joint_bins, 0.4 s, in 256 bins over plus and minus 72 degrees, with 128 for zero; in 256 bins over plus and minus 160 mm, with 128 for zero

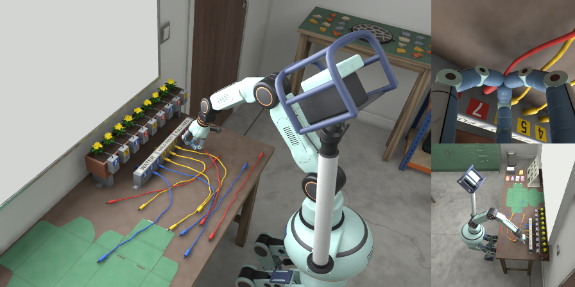R joints 16 29 95 21 30 -130, 565 -131 26, 31 5 -95, -14 99 0, 0, tips 0 -8 134, 6 6 133, -5 5 132. Torso joints 137. Base. Camera -55 1090 1228, 29 -70 -65, -89 -44 8

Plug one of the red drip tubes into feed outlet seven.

127 130 126 129 127 128 5 128 128 128 128 128 128 128 128 128 128 128 128 128
